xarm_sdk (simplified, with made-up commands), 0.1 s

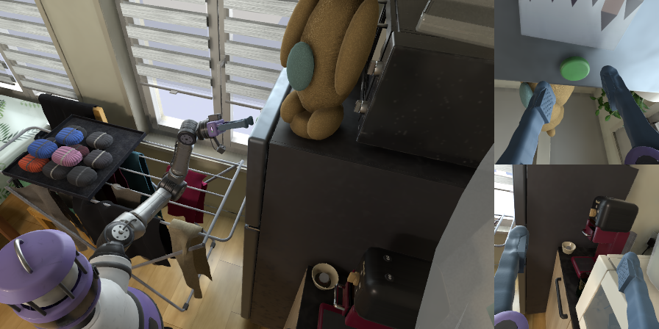R 381 -296 1486, 62 78 -8, 78 -62 -2, 100. L 499 487 1545, 92 -20 32, 34 80 -48, 54. Camera 411 -286 2152, 9 69 -72, 100 -9 3
right.set_servo_cartesian([381.2, -296.0, 1485.6, -163.9, -84.9, 35.7])
right.set_gripper_position(850)
left.set_servo_cartesian([498.8, 486.7, 1544.7, -56.2, 54.3, -73.6])
left.set_gripper_position(457)

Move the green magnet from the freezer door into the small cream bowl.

left.set_servo_cartesian([511.4, 483.4, 1548.6, -55.5, 54.1, -73.0])
left.set_gripper_position(423)
